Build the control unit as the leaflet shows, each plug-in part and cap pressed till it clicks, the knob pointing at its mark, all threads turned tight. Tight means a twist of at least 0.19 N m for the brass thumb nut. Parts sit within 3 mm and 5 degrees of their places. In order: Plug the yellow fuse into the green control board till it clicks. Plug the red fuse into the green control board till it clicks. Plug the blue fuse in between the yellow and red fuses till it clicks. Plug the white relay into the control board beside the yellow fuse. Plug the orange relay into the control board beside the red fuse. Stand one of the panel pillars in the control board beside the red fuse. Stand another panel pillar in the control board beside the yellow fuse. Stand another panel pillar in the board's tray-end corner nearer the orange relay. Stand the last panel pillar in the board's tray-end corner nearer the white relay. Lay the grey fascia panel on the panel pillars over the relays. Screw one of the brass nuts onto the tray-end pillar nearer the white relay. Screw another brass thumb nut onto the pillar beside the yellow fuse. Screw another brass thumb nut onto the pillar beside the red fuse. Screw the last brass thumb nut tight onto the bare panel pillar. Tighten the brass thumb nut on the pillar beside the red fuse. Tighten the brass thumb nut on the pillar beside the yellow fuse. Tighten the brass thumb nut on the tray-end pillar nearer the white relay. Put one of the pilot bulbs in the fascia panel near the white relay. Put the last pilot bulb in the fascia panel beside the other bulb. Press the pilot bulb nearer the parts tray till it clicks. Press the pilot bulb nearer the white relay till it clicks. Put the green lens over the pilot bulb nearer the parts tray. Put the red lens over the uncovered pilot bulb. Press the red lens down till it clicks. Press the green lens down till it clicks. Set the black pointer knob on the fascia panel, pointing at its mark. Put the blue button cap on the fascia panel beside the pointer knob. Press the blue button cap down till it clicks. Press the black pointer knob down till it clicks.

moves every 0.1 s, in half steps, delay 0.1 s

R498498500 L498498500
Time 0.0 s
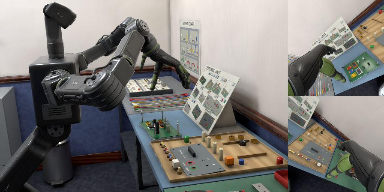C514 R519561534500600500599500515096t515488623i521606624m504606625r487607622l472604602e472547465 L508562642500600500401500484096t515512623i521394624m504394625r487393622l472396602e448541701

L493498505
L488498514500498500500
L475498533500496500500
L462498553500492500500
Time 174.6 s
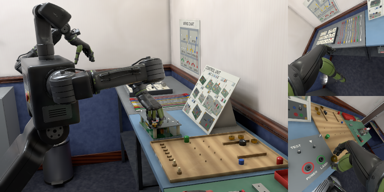C514 R506620607501600501572500431033t515522624i523570625m506571625r490541562l479540556e505552553 L413562716500600500430500429096t515512623i521394624m504394625r487393622l472396602e337561689

R501500496500452500500e505482479
R500500498500438500500r500500502
R500498498500418500500r500500502l500500502
R498498498500402500500e512472433
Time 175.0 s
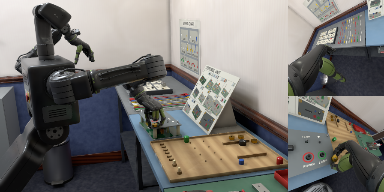C514 R506621607501600501594500465034t515522624i523570625m506571625r490541565l478540558e506549548 L413562716500600500430500429096t515512623i521394624m504394625r487393622l472396602e337561690

R499500496500392500500r500499501
R499500496500390500500l501499501e508480404
R499500496500390502500
R498498498498392502500e497486411
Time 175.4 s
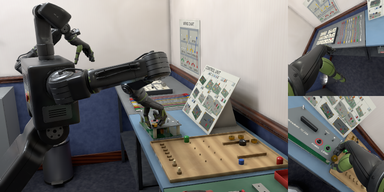C514 R506621607501600501590499543034t515522624i523570625m506571625r490540566l479539560e509544531 L413562716500600500430500429096t515512623i521394624m504394625r487393622l472396602e337561689

R500498498500400500500
R500500498500408502500e491474454
R501500496500424502500e488458486
R502496498502444500500e487448508
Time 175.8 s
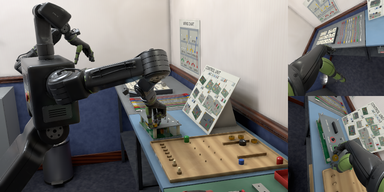C514 R506621606501600500539500592034t515522624i523570625m506571625r490540566l479539560e507540516 L413562716500600500430500429096t515512623i521394624m504394625r487393622l472396602e337561689

R502498498502458500500
R502498498500462502500e492474515
R502498498500462500500
R500498500500462500500e513550478
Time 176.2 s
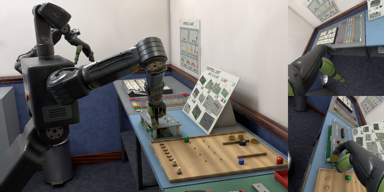C514 R506621606501600501508499600034t515522624i523570625m506571625r490540566l479539560e505531518 L412562716500600500430500429096t515512623i521394624m504394625r487393622l472396602e337561689

R498498498500454500500e520588465
R499500496500442500500e517602468
R499500496500434500500e512600488
R498498498500428500500e510586516
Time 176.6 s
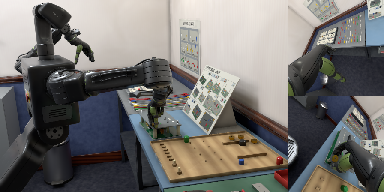C514 R506621606502600501471500596034t515522624i523570625m506571625r490540566l479539560e508547512 L413562716500600500430500429096t515512623i521394624m504394625r487393622l472396602e337561689

R500498498500414500500
R500496498500398500500
R500498498500392500500e504522594
R500498498500396500500
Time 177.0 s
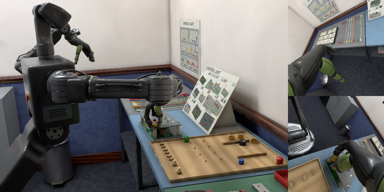C514 R506620606502600501425501566034t515522624i523570625m506571625r490540566l479539560e510561520 L413562716500600500430500429096t515512623i521394624m504394625r487393622l472396602e337561689

R502496498498410500500
R500498498498434500500e492496568
R500496498498466498500
R501498496
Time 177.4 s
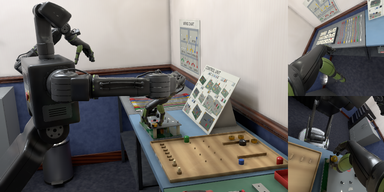C514 R506620607501600502400501504034t515522624i523570625m506571625r490540566l479539560e509563538 L413562716500600500430499429096t515512623i521394624m504394625r487393622l472396602e337561689

R501500496500498500500
Rt500508500i500493500m500491500
R498498498t500503500i500500501m500498500
R498498498t500501500i501500500m500498500
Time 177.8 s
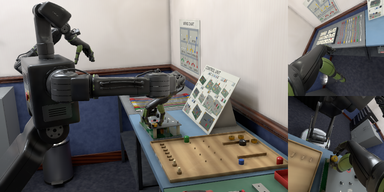C514 R507621606501600501400501502027t515526624i523567625m506567626r490540566l479539560e509562539 L413562716500600500430500429096t515512623i521394624m504394625r487393622l472396602e337561689

Rt500504500i500495500m500494500
Rt500504500i500494500m500495500
Rm500494500
Ri500499500m500498499
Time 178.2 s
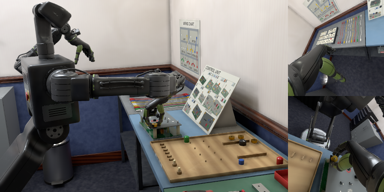C514 R507620606501600501400501502021t515528625i524563626m506563626r490540566l479539560e509562539 L413562716500600500430500429096t515512623i521394624m504394625r487393622l472396602e337561689

Rt501508498i500497499m500495498r500500499l500500499
Rt501515496i499494498m499492497r500500497l500500497
Rt502518495i499493498m499491496l501500497
R498498498500508498500i499494498r500500497
R498498498500530498500t501514496r500500497l501501497
R498498498500556500500t501512497i499496499m500492497
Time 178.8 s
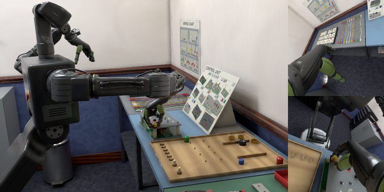C514 R507621606501600501400501503017t515530624i523561625m506562626r490540563l479539557e509562539 L413562716500600500430500429096t515512623i521394624m504394625r487393622l472396602e337561689

R498500498502580500500r500500497e507494426
R498500498502596500500r500500497l500500498
R499500496502602500500t500513496l500500498
R499500496500600500500t501514496i500495498r500501497l500500498e496472422
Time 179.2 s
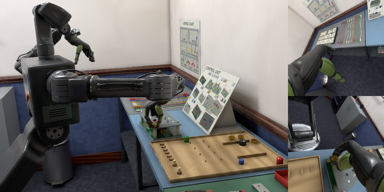C514 R506620606502600501417501556018t515529624i523561625m506562625r491540560l479540554e510561524 L413562716500600500430500429096t515512623i521394624m504394625r487393622l472396602e337561689

R498500498500588500500t501516495i499494498m500490496l500501498e493456442
R498502498502576498500t502517495m500489496r499501498e493442469
R501502496500570498500r499501499
R501500496500564500500l500501499
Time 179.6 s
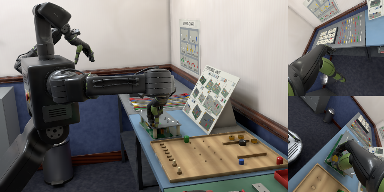C514 R506620607502600501468500595017t514530624i523561625m507563626r490541557l479541552e509553512 L413562716500600500430499429096t515512623i521394624m504394625r487393622l472396602e337561689

R501500496500558500500r500502499e495464503
R501502496500556500500e499496494
R499502496500562500500e503540490
R499502496500572500500e507568497
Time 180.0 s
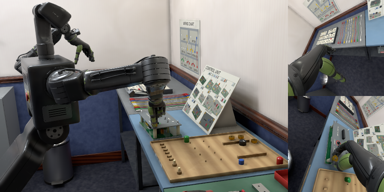C514 R506620607501600501512499599017t514530624i523561625m507563626r490543556l478542551e508546511 L413562716500600500430500429096t515512623i521394624m504394625r487393622l472396602e337561689

R501500496500582498500e508562515 Le500498500
R503500496500592498500t504515496i499493498m499487495
R500500498500600498500
R502498498500604498500e509516588
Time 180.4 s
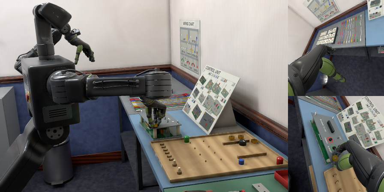C514 R506620607500600502564498577017t514531624i523562625m507564626r490543556l478542551e509557513 L413562716500600500430499429096t515512623i521394624m504394625r487393622l472396602e337561689

R500498498500604500500e503504602
R500498498498604500500
R500498498498606500500e490500604
R499496496498604500500t501516495m499489495e482468603 Le498500500
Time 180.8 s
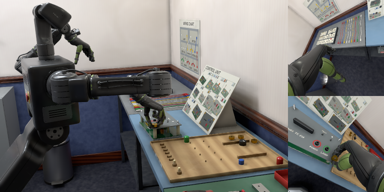C514 R506621607500600502599499511017t516530624i523562625m506563626r490543556l478542551e510560532 L413562716500600500430500429096t515512623i521394624m504394625r487393622l472396602e337561689

R499496496498602498500e478444592
R500496498498588498500t500514496i499495499m499490496e479466572
R500496498498566500500t500515495i499494498e482478550 Le498500500
R499496496500538500500t500514496m500490496
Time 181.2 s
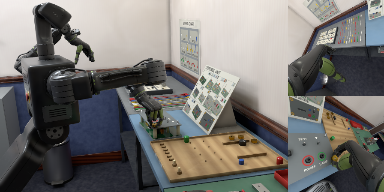C514 R506621607501600502582500442017t515530624i523562625m506563626r490543556l478542551e506553550 L413562717500600499430499429096t515512623i521394624m504394625r487393622l472396602e337560689

Rt500511496i500496498m500491496
Rt500511497i500496499
Rt501513496
Rt500511497m500493497
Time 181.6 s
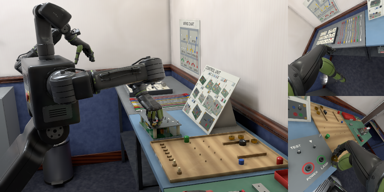C514 R507621607501600501571500430018t515529624i524561625m506562626r490543556l478542551e505552554 L413562716500600500430500429096t515512623i521394624m504394625r487393622l472396602e337561689

Rt500504499i500499499m500498499
Rt500499500i500501500m500501500
Rt500497500i500503500m500503500
Rt500495500i500505500m500505500
R500496498t500493500i499508500m500508499r500498504l500500503
Rt500496500i500506500m500506499r500499504l500499503
Rr500498507l501498506
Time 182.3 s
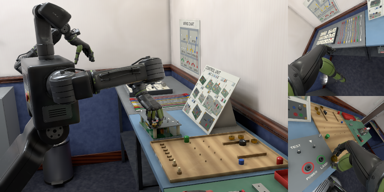C514 R506620607501600501571500430031t515523624i524569625m506570626r490542558l478541552e505551554 L413562716500600500430500429096t515512623i521394624m504394625r487393622l472396602e337561689

R500498498500498500500i500501500m500501500l500499503
R498500498500484500500m500499500r500500504l501498503
R498500498500468500500r500500502l500499503
R498500498500452500500r500500502e505480479
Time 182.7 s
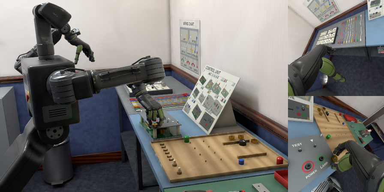C514 R506621607501600501577500436034t515522624i524571625m506571625r490541564l479539557e505551553 L413562716500600500430500429096t515512623i521394624m504394625r487393622l472396602e337561689

R501498496500438500500
R501498496500418500500r500500502l500500501
R501500496500400500500e512472431
R498500498500392500500
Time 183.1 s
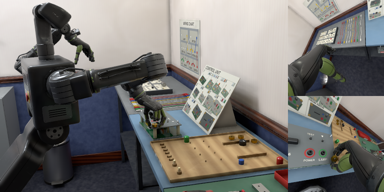C514 R506621607501600501599499483033t515522624i524571625m506571625r490541566l478539559e507547545 L413562716500600500430500429096t515512623i521394624m504394625r487393622l472396602e337561689

R498498498498392500500
R498500498498392502500e502484407
R498500498500392502500
R499498496500398500500e493484426
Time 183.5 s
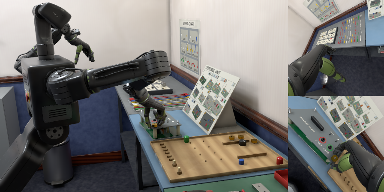C514 R506621607501600500580499560033t515522624i524571625m506571625r490541566l478539559e508543527 L413562716500600500430500429096t515512623i521394624m504394625r487393622l472396602e337561689

R501498496500406500500
R502500498500424502500e489462482
R502498500502446502500e487454508
R500498498500460502500
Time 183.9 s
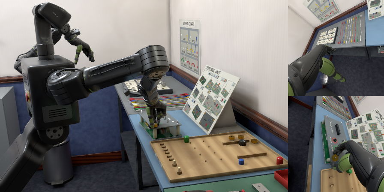C514 R506621606501600500529499596033t515522624i523571625m506571625r490541566l478539559e507537516 L413562716500600500430500429096t515512623i521394624m504394625r487393622l472396602e337561689

R500498498500464500500
R502498498500466500500
R502498498500466500500e510534485
R498500498500462500500e520576463
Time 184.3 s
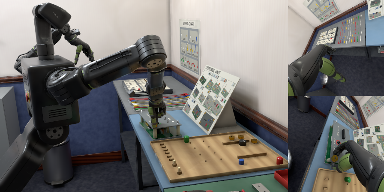C514 R506621607502600501503499600033t515522624i524571625m506571625r490541566l478539559e504530520 L413562716500600500430500429096t515512623i521394624m504394625r487393622l472396602e337561689

R499500496500450500500e520602459
R499498496500438500500e516604476
R498498498500432502500e512598502
R500498498500420500500
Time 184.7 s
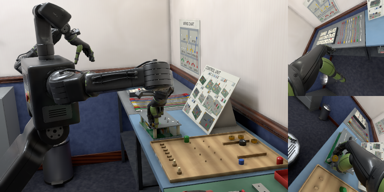C514 R506621606501600501466500594033t515522624i524571625m506571625r490541566l478539559e508549513 L413562716500600500430500429096t515512623i521394624m504394625r487393622l472396602e337561689

R500498498500404500500
R500498498500394500500
R500498498500392500500e501516597
R500496498500404500500
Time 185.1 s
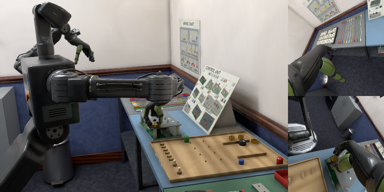C514 R506621606501600501418501557033t515522624i524571625m506571625r490541566l478539559e510562523 L413562716500600500430500429096t515512623i521394624m504394625r487393622l472396602e337561689

R500496498498420500500
R500496498498450498500
R501498496500478498500
hold
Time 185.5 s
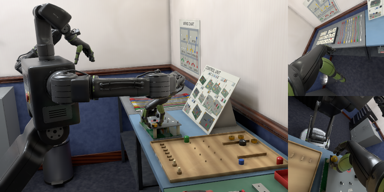C514 R506621607501600501400501502033t515522624i524571625m506571625r490541566l478539559e509563539 L413562716500600500430500429096t515512623i521394624m504394625r487393622l472396602e337561689

Rt500502500i500498500m500498500
Rt500509500i500492500m500492500
Rt500505500i500498500m500498500r500500499
Rt500504500i500495500m500495500
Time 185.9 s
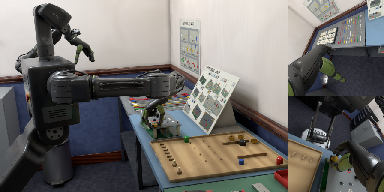C514 R507621606501600501400501501025t515527624i524566625m506566625r490541566l478539559e509563539 L413562716500600500430500429096t515512623i521394624m504394625r487393622l472396602e337561689

Rt500499500i500495500m500495500
Ri500496500m500495500
Rt500502500i500500499m500500499
Rt500509498i500499499m500498498r500500499l501501499
Rt501515496i499495498m500495497r500500497l501501497
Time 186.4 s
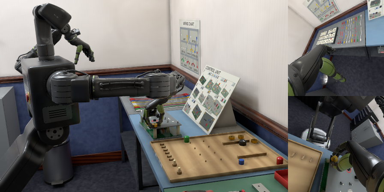C514 R506621606501600501400501501021t515527625i524562625m506563625r490541566l478539559e509563539 L413562716500600500430500429096t515512623i521394624m504394625r487393622l472396602e337561689

Rt501517495i499494498m500492497
Rr500500497
R498498498500518500500i499494498m499491497r500500497l500500498e502494486
R498498498500544500500i499494499l500500498
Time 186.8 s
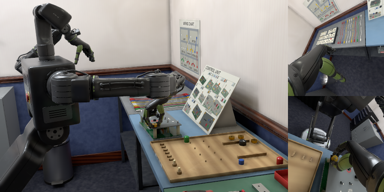C514 R507621606501600501400501502017t516530624i523561624m507563624r490541563l479540556e509563539 L413562716500600500430499429096t515512623i521394624m504394625r487393622l472396602e337561689

R496498497500570500500r500500497l500501498
R496500497502590500500m500492497r500500497l500501498e505494414
R498500498502600498500
R498500498500602500500r500501497l500501498e496474417
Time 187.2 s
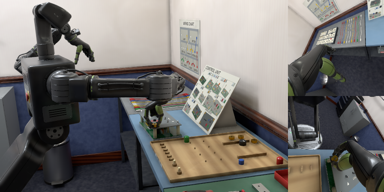C514 R506621606502600501412501547017t515530624i523561625m506563625r490541559l479540554e510562526 L413562716500600500430500429096t515512623i521394624m504394625r487393622l472396602e337561689

R498500498502594500500
R498500498502582500500e492450456
R500502498500574500500r499501499l500501499
R501502496500566498500
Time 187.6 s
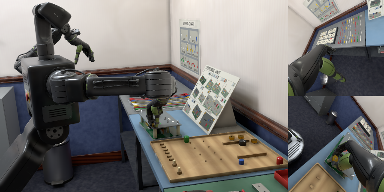C514 R506620607501600501462500593017t515530624i523561625m506563625r491542557l478541552e509554512 L413562716500600500430500429096t515512623i521394624m504394625r487393622l472396602e337561689

R501500496500560498500
R501500496500556500500e495470503
R501502496500556500500e501512496
R501502496500564500500e505554491
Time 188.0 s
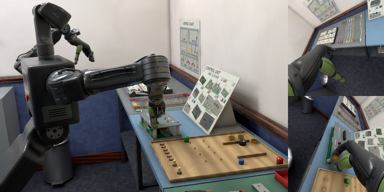C514 R506620607501600501506499600017t514530624i523561625m506564625r490542556l478542551e507544511 L413562716500600500430499429096t515512623i521394624m504394625r487393622l472396602e337561689

R501500496500576500500e508570503
R503500496500586498500
R502500498500596498500
R502498498500602498500
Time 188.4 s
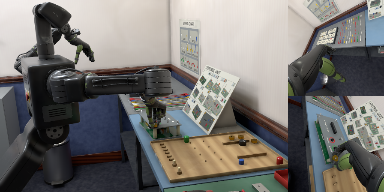C514 R506621607500600502556498583017t515531624i523562625m507564625r490542556l478542551e509555512 L413562716500600500430500429096t515512623i521394624m504394625r487393622l472396602e337560689

R503498496500604498500e506516594
R503498496500604500500e501502603
R503498496500604500500
R501496496500604500500e487488601 Le498500500
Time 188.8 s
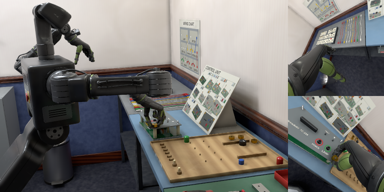C514 R506621607501600502597499522017t516531624i524562625m507564625r490542556l478542551e510559530 L413562716500600500430499429096t515512623i521394624m504394625r487393622l472396602e337561689

R501496496500604500500e479460600
R501496496500596498500e477460584
R501496496500580498500e478466563
R501494496500554500500e484470542
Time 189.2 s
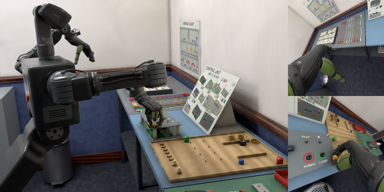C514 R506621607501600502586500449017t516531624i524562625m507563625r490542556l478542551e507554549 L413562716500600500430499429096t515512623i521394624m504394625r487393622l472396602e337561689

R499496496500526500500
R499496496
hold
Rt501514496i499493497r500501500
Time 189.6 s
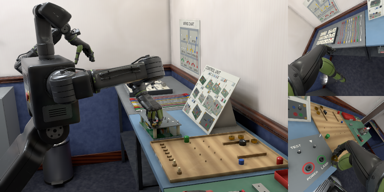C514 R506621607502600501571500429017t516530624i523561625m507563625r490542556l478542551e504550554 L413562716500600500430500429096t515512623i521394624m504394625r487393622l472396602e337561689

Rt500508498i499496499m500495499
Rt500501500i500499500m500499500r500499500
Rt500498500i500502500m500502500r500499500
Rt500497500i500504500m500504500
Rt500494500i500508500m500507500r500500502l500499501
Rt499494500i500508500m500506500r500500504l500498503
Rt499496500i500505500r500499503l501498506
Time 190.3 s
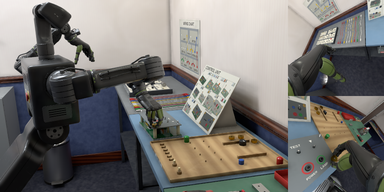C514 R506621607501600501571500429023t516527624i524564625m507566625r490542556l478542551e504550554 L413562716500600500430500429096t515512623i521394624m504394625r487393622l472396602e337561689

Rt499499500r500499506l501499503
R500498498500492500500
R500498498500478500500r500499504l500500502
R498500498500462500500r500500502
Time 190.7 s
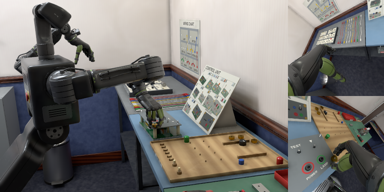C514 R506621607501600501573500431033t515522624i524571625m507571625r490540563l479540556e505550554 L413562716500600500430500429096t515512623i521394624m504394625r487393622l472396602e337561689

R498500498500448500500r500500502
R501498496500432500500l500500502e508474463
R501498496500412500500
R498498498500400502500
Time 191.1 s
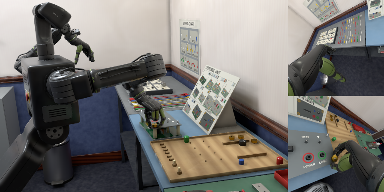C514 R507621607501600501593499463033t515523624i524571625m507571625r490540565l478540558e506547548 L413562716500600500430499429096t515512623i521394624m504394625r487393622l472396602e337561689

R498500498500396502500l501499501e511478417
R499500496500394500500
R498500498500394500500e502486407
R498500498498394500500
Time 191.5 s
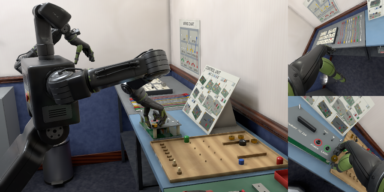C514 R506621607501600501592499538033t515523624i524571625m507571625r490540566l479539560e508542530 L413562716500600500430500429096t515512623i521394624m504394625r487393622l472396602e337561689

R501498496498398500500e492480434
R501498496500410502500
R502498498502438502500e490468488
R502498500502460500500
